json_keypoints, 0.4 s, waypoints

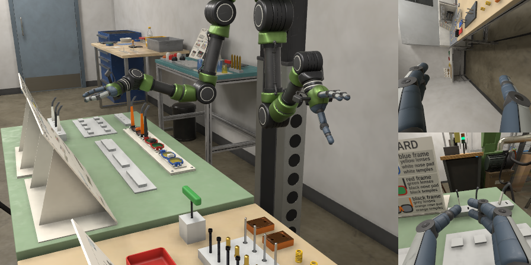R 719 -193 1031, 97 -5 -23, -5 -100 0, 11, tips 0 -15 146, 12 14 147, -12 14 147. L 163 690 1087, 17 94 -31, -5 -31 -95, 126, tips 0 75 145, 12 -74 147, -12 -74 147. Base. Camera 1010 1641 1429, -38 -88 -30, -91 40 -2
{"right": {"points": [602.9, -187.6, 1058.9, 720.2, -177.8, 1030.8, 718.7, -209.2, 1030.8], "thumb": [0.0, -14.7, 145.6], "index": [11.5, 13.9, 146.9], "middle": [-11.5, 13.7, 146.5]}, "left": {"points": [143.0, 577.7, 1124.1, 158.9, 667.7, 1017.3, 166.8, 712.4, 1156.2], "thumb": [0.0, 75.2, 145.4], "index": [11.5, -74.0, 146.6], "middle": [-11.5, -74.0, 146.6]}, "base": [0.0, 0.0, 0.000]}

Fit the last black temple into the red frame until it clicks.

{"right": {"points": [694.0, -235.7, 976.3, 811.5, -225.0, 949.5, 810.2, -256.2, 949.6], "thumb": [0.0, -15.2, 145.7], "index": [11.5, 13.8, 146.9], "middle": [-11.5, 13.5, 146.6]}, "left": {"points": [143.0, 577.6, 1124.2, 158.9, 667.4, 1017.4, 166.7, 712.3, 1156.3], "index": [11.5, -74.1, 146.5], "middle": [-11.5, -74.1, 146.5]}, "base": [0.0, 0.1, 0.000]}
